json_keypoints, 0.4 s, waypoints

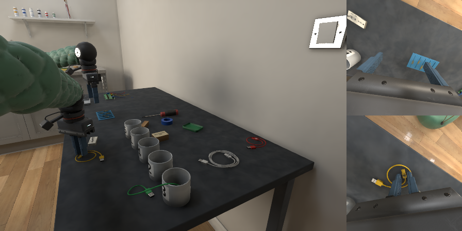R 621 -127 21, 0 0 -100, -61 80 0, 17. L 739 153 137, 0 0 -100, 0 100 0, 110. Base. Camera 574 -787 360, 52 78 -34, 83 -56 -1
{"right": {"points": [620.5, -127.0, 141.1, 632.1, -141.9, 21.1, 609.9, -112.7, 21.0]}, "left": {"points": [739.7, 152.7, 257.1, 739.5, 217.9, 137.2, 739.5, 87.9, 137.0]}, "base": [0.0, 0.0, 0.000]}

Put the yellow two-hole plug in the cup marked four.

{"right": {"points": [619.7, -127.1, 132.8, 626.3, -135.4, 12.8, 614.2, -119.5, 12.7]}, "left": {"points": [739.3, 153.0, 257.4, 739.1, 218.2, 137.5, 739.1, 88.2, 137.3]}, "base": [-0.1, 0.0, 0.000]}
